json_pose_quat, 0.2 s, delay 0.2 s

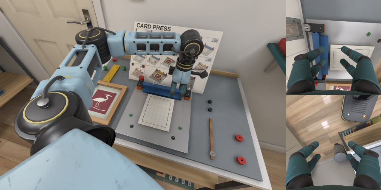R 336 -324 153, 0 0 -100, -13 99 0, 70, tips 19 -43 131, 19 43 131, -19 43 131, -19 -43 131. L 472 232 110, 0 1 -100, -84 -54 0, 37, tips 19 26 131, 19 -27 131, -19 -27 131, -19 26 131. Base. Head 47 50. Camera 106 56 534, 44 47 -77, 73 -68 0
{"right": {"position": [0.336, -0.324, 0.153], "rotation": [0.002, 0.064, -0.998, -0.002], "gripper": 0.070, "thumb": [0.019, -0.043, 0.131], "index": [0.019, 0.043, 0.131], "middle": [-0.019, 0.043, 0.131], "ring": [-0.019, -0.043, 0.131]}, "left": {"position": [0.472, 0.232, 0.110], "rotation": [0.001, -0.877, 0.481, 0.003], "gripper": 0.037, "thumb": [0.019, 0.026, 0.131], "index": [0.019, -0.027, 0.131], "middle": [-0.019, -0.027, 0.131], "ring": [-0.019, 0.026, 0.131]}, "base": [0.000, 0.000, 0.000], "head": [0.818, 0.872]}

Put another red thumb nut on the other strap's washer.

{"right": {"position": [0.336, -0.325, 0.152]}, "left": {"position": [0.484, 0.109, 0.110], "rotation": [0.001, -0.942, 0.335, -0.001]}}
